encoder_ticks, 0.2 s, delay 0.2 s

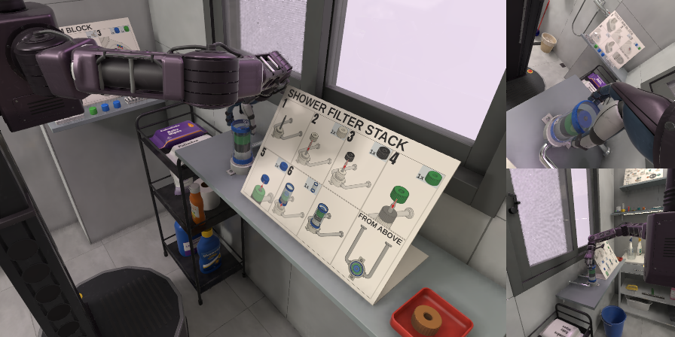R joints 94 58 -108 90 130 -65 -82, 459 -211 139, 0 1 -100, -17 98 1, 66, tips 13 0 105, 20 79 105, 5 79 105, -8 34 56, -17 33 50. Torso joints 726. Base. Camera -23 -885 587, 50 65 -58, 79 -61 -1
3118,2712,820,3073,3533,1303,1113,66,13,0,105,20,79,105,5,79,105,-8,34,56,-17,33,50,726,0,0,2048

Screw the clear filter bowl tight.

3118,2712,819,3074,3531,1304,1115,56,13,4,105,20,73,105,5,73,105,-8,34,56,-18,33,50,726,0,0,2048
